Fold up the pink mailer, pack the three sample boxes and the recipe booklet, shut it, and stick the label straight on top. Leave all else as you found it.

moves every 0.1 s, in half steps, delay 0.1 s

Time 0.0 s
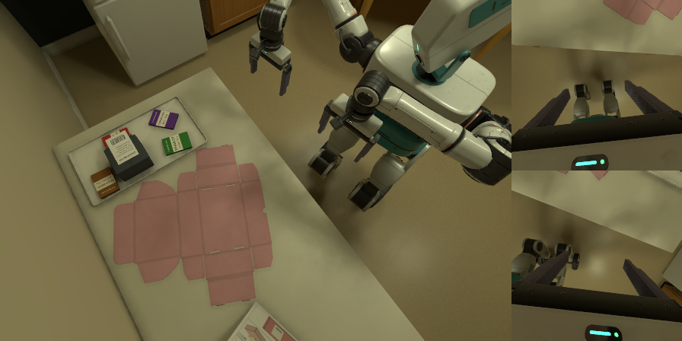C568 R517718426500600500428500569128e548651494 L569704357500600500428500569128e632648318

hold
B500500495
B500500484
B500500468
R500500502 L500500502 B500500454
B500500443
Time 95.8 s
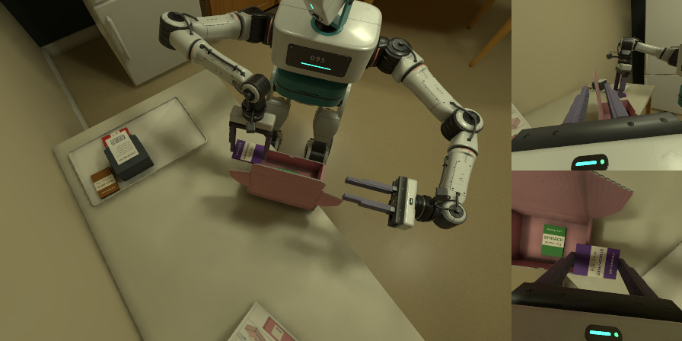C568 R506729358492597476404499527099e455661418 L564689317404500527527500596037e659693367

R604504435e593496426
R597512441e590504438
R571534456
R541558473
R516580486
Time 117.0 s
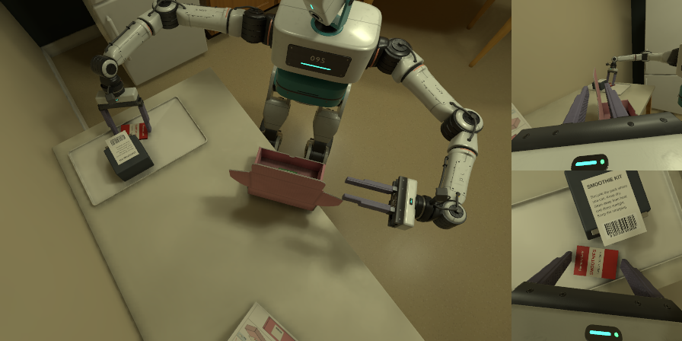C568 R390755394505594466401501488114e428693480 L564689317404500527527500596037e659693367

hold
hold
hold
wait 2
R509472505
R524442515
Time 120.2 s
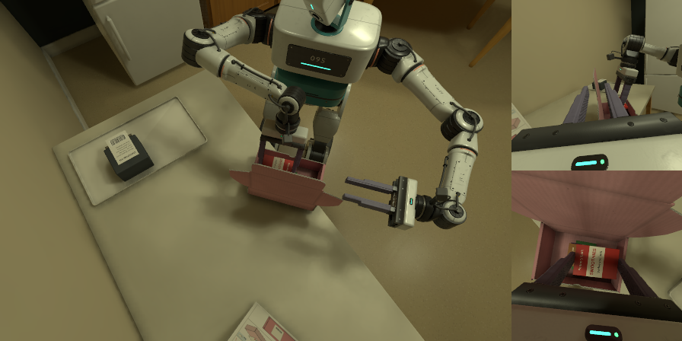C568 R528731345491594468404500527099e472662405 L565689317404500527527500596037e659693367

R517576490e512532479
R500568496
R498546500500500500513
R500520500500500500500
R500506500
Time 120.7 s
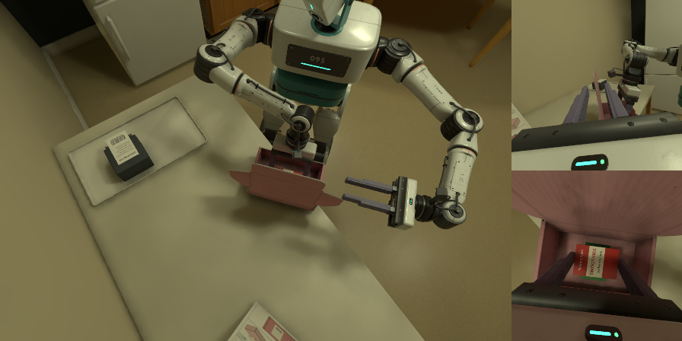C568 R532746343491594467404500527102e474669401 L565689317404500527527500596037e659693367

hold
R498500500
hold
hold
R500458500
R496418502500498500492
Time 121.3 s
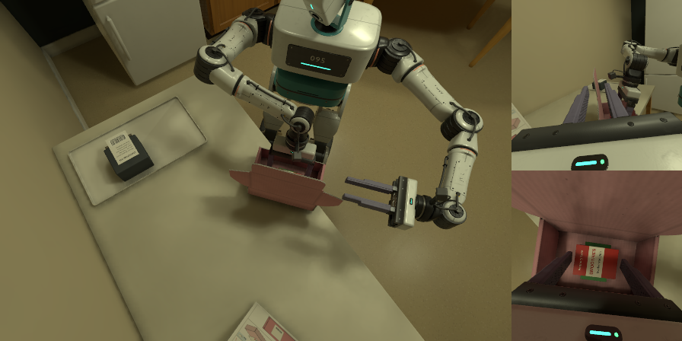C568 R532745343491594468404500527112e473667401 L564689317404500527527500596037e659693367

R481404508500486500500e474460531
R462412516500472500475e451468545
R441424527500454500500e421488559
R425438536500440500472e403508572
R417444539500434500500e402520579
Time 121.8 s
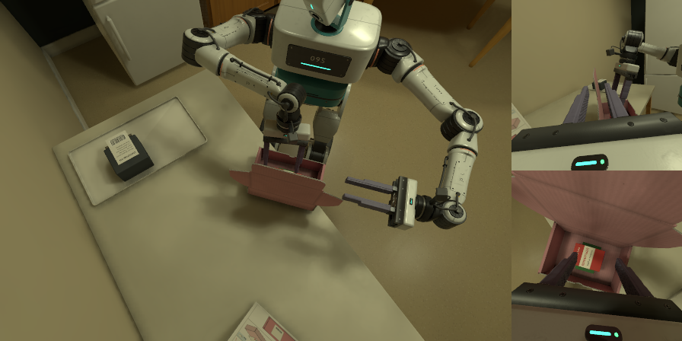C568 R522722347500594465400501500078e457662415 L565689317404500527527500596037e659693367

R415446541500432500483e417526577
R418448533500432500500
R421454521500434500491
R430464500500436500500
R440472479500438500492
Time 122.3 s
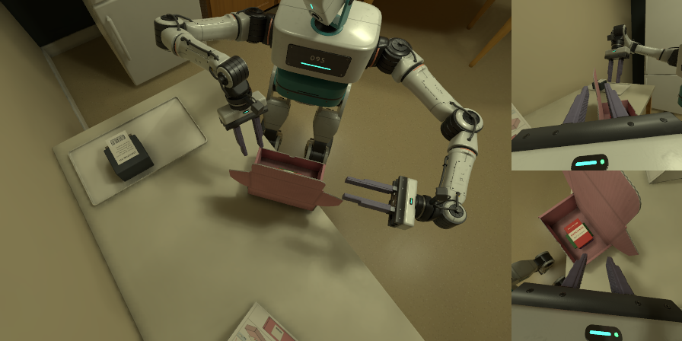C568 R499707355522593471420501441044e440670430 L564689317404500527527500596037e659693367

R450480460500442502500
R456486447500442502492e534498452
R458488443500446502500
R460490443498450502500
R474492461498464502500
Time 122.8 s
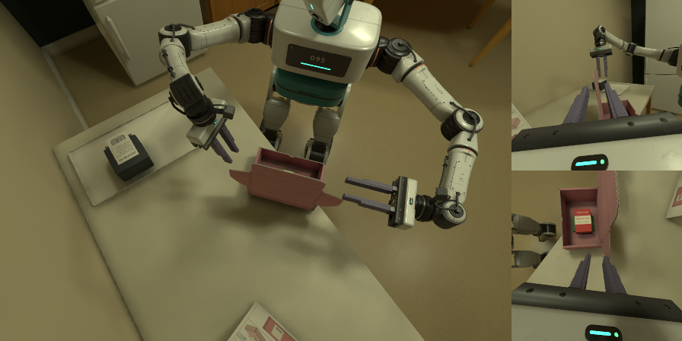C568 R486702343534593488462502407028e451670417 L564689317404500527527500596037e659693367

R490498485
hold
hold
R507520495500500502500 L475500509502498500500
R515538492500498502500 L452500519502494498496
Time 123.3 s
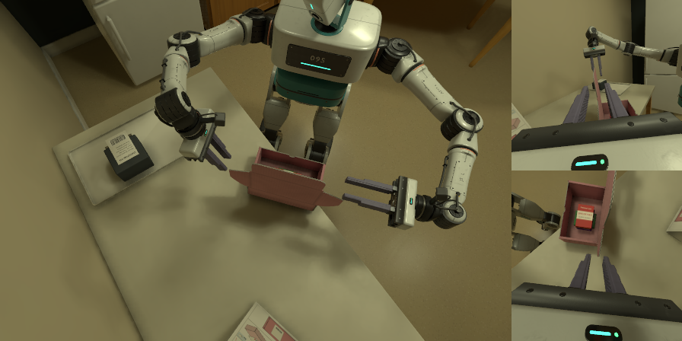C568 R484702340535593491473500404028e453670414 L564689317404500527527500596037e659693368

R519546490 L445500522502496498500
R519544490500498500500 L448500518502498500493
R519544490 L448502514
R517542492500498500472e498512496 L452502513500498500470
R511526495500498500500 L471500509
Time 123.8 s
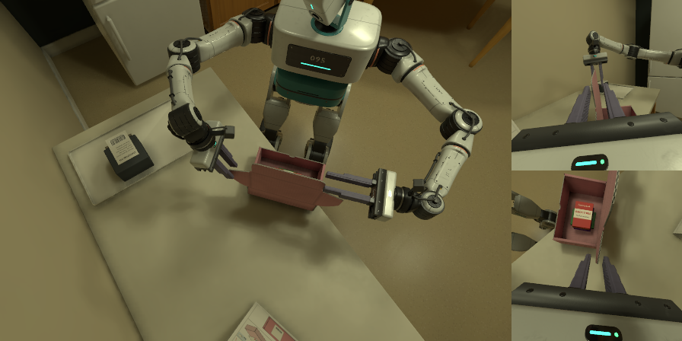C568 R489714337535593492475501403028e452676412 L549689322403500525525498597020e657694367

L492500503500500500500
L498500500
hold
hold
L500500502496500502500
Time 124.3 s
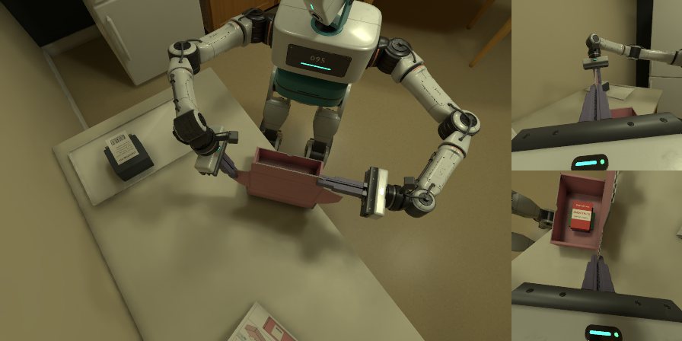C568 R490716337535593492476501403002e452676412 L547689322403500524524498597002e657694366

L503500510477500505500
L504502519456500511500
L507506525438500515500
L507510529425500520500
L509518529417502521500
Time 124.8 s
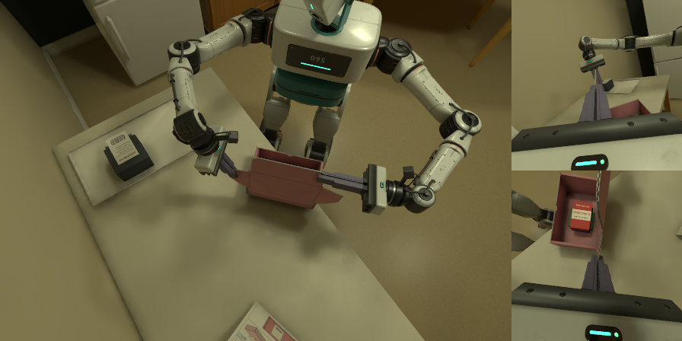C568 R490716337534593491476500403002e452676413 L548690327403500524522536591002e661697369

L507522527415502523500
L505528523415502523500e517526514
L506532519415502523500
L504534515415502523500
L503536508417502521500
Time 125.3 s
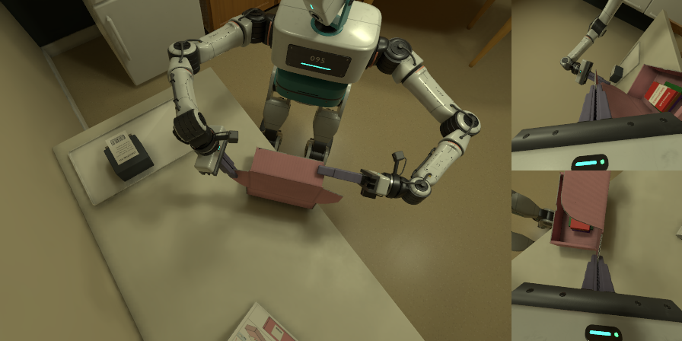C568 R490716337534594492476500403002e452676413 L549696333403500524509593535002e665706373

L502536502417502521500
L500538498415502521500
L499536492417500521500
L497532490421500521500
L496528485425500520500e481522494
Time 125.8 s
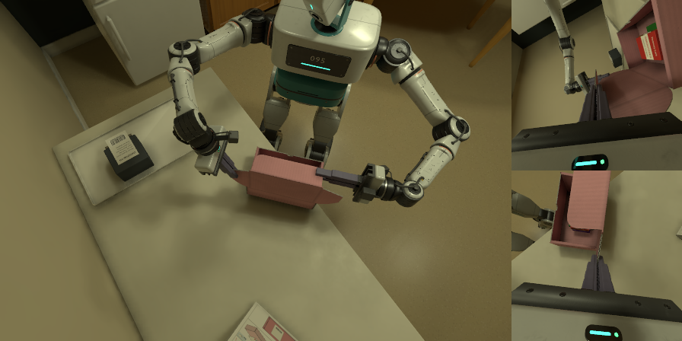C568 R490716337534594492476500403002e452676413 L549706333403500524490590458002e663715373

L496524483434500517500
L496518485450500512500
R500500500500500500500 L497510492471500507500
R500500504494500501500 L503502510498500500500
R503500510487500505500 L507496527525500493500
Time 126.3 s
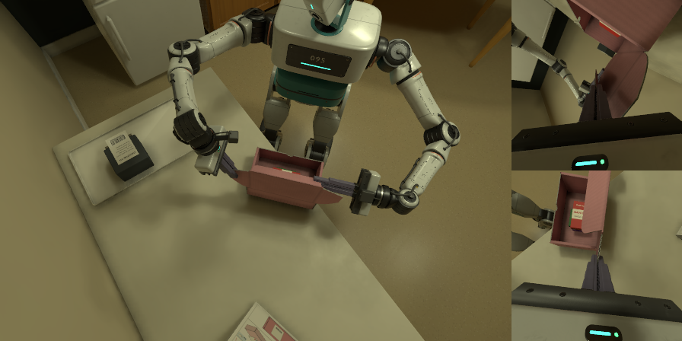C568 R490716337534593491476499403002e451676414 L548710330403500524481561423002e661718373

R502500514483500504500 L510488537546502487500
R502502514483500504500 L510484539558502484500
R503502512483500504500 L510482537562502485500
R503502512483500504500 L510480535562502485500
R503502512483500504500 L509482531558502486500
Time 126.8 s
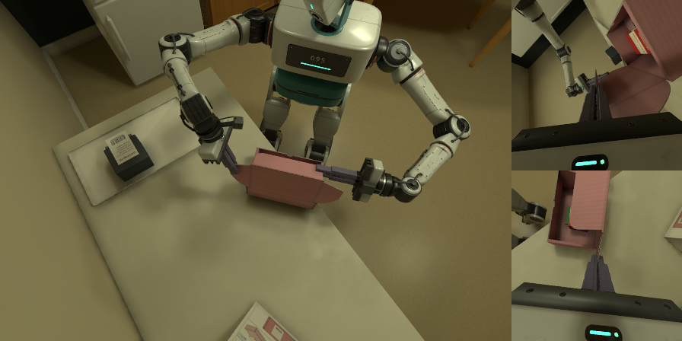C568 R491717340530592476476483405002e442678424 L551706340403500524490591460002e669713377

R503502512485500504500 L507484527548502487526
R501502506492500503500 L504492517529502493500
R502502502
R500502500
hold
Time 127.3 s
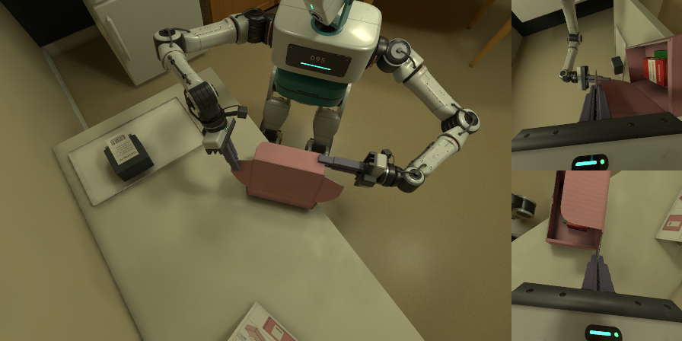C568 R491717342528590468476474406002e439679428 L552704344403500524497599489012e672711379

hold
hold
hold
hold
L536498488
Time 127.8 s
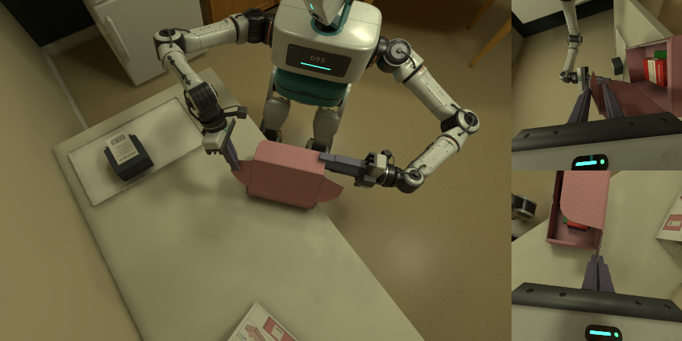C568 R491717342529590468476474406002e439679428 L552704344403500524497599488028e672711379

L567498477494500497503
L561498475473506489500
L535498478448512480500
L519498478433516472500
L515496476429516470500e477448471
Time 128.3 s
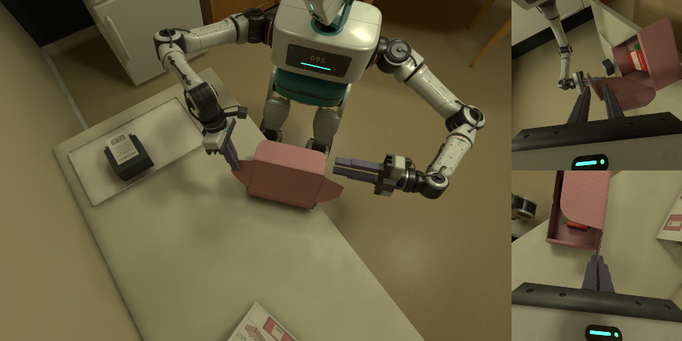C568 R491717342529590468476474406002e439679428 L564703338407522528508589456031e672704378

R500500500498500502500e500496504 L515496474429516470500e474448477
L515496472427518472500
L516494468427516472500
L516494468427516470500
L515496472429518470500
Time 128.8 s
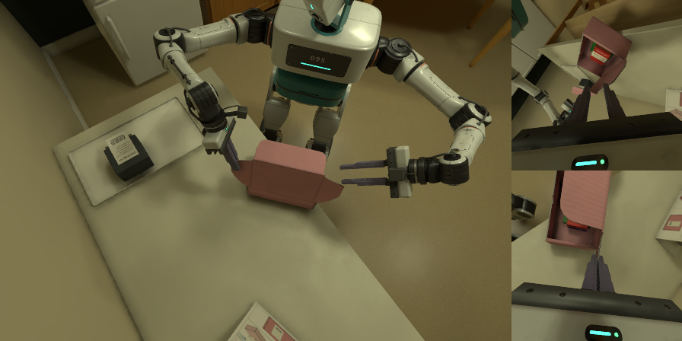C568 R491717343529590468476474406002e439679428 L569702330423562511515536408031e667692373

L513498475433522468500
L512504481442532463500
L509508489451540456500
L507514493455540453500
L501520494461536457497
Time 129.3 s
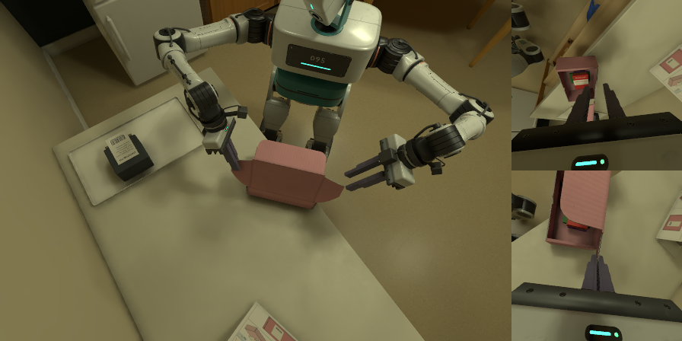C568 R491717343529590468476474406002e439679428 L572703326451587491485482403031e658683368

L491536493477522475497e481490492
L481548492e493506495
L477554493
L477552493500500500472
L486532496500500500500
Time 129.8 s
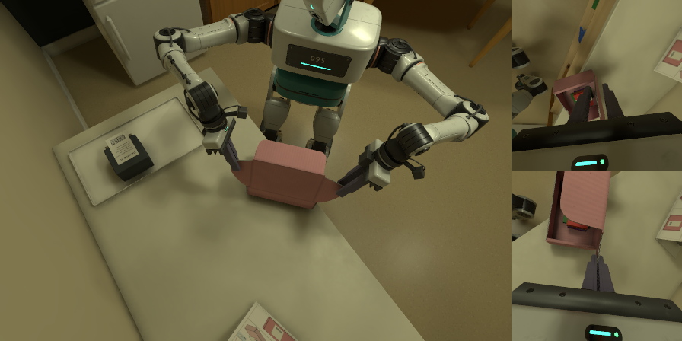C568 R491717343529590468476474406002e439679428 L567715323460591486473474407008e654684366

L496510500
L498506500
R500500496498502500500 L498506500502496500500
R497502490498512498500 L496506500502484504500
R494504481497522494500 L494508499501468508500
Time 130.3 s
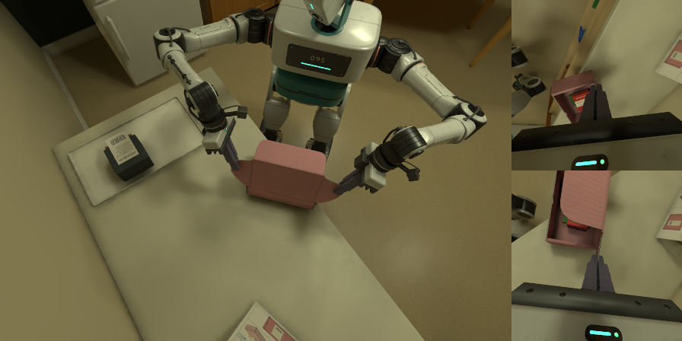C568 R491717342528590467473474407002e439679428 L567716323460590484479474406002e655685366

R493506477495536489500 L490510501503452512500
R493506475495546487500 L486512502504440515500
R495506471496552485500 L482512502504430517500
R496506467496556483500e500494502 L476512501504426519500
R498506464496556483500e505492494 L470512499506426519500
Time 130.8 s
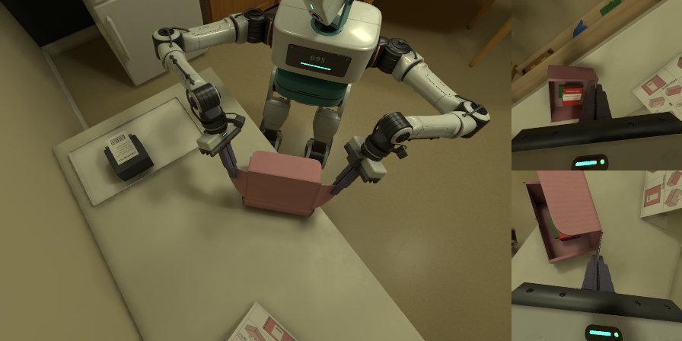C568 R490719335522585452434477429002e438680430 L563718324463585463538477410002e657684367

R500504464498556484500e510492487 L466510498506426519500
R502504462498556484500e517490476 L460510493504424519500
R503504460498556484500e519490472 L457510491504424519500
R503504458498556484500e524492466 L453508487504426519500
R505502456498554484500e531488461 L454508483502426518500
